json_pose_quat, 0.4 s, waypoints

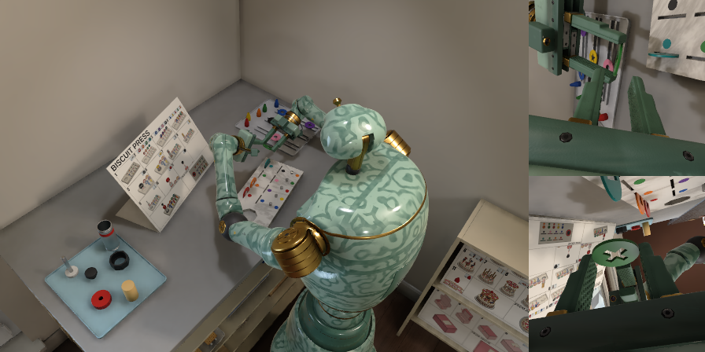R 516 -213 117, 9 90 -42, -100 10 0, 45. L 522 -149 150, -7 -82 -57, 6 56 -82, 26. Base. Camera -213 740 1215, 42 -54 -73, -77 -64 2
{"right": {"position": [0.516, -0.213, 0.117], "rotation": [0.398, -0.565, 0.625, 0.363], "gripper": 0.045}, "left": {"position": [0.522, -0.149, 0.150], "rotation": [0.019, -0.044, -0.884, 0.466], "gripper": 0.026}, "base": [0.000, 0.000, 0.000]}

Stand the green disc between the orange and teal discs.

{"right": {"gripper": 0.041}, "left": {"position": [0.518, -0.193, 0.120], "rotation": [0.019, -0.041, -0.886, 0.461]}}
